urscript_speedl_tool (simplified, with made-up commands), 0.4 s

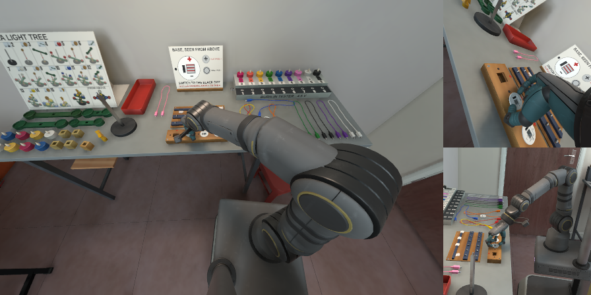R -127 456 374, -6 100 2, -52 -5 86, 16, tips 14 19 90, 14 60 91, 5 37 56. Base. Camera 478, 0 83 56, 100 0 0

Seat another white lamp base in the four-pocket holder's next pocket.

speedl(in_tool([-0.001, -0.001, 0.009, 0.00, 0.00, 0.00]), a=5)
rq_move(252)
set_thumb([0.000, 0.000, 0.000])
set_index([0.000, 0.000, 0.000])
set_middle([0.000, 0.000, 0.000])
set_base([0.000, 0.000, 0.000])
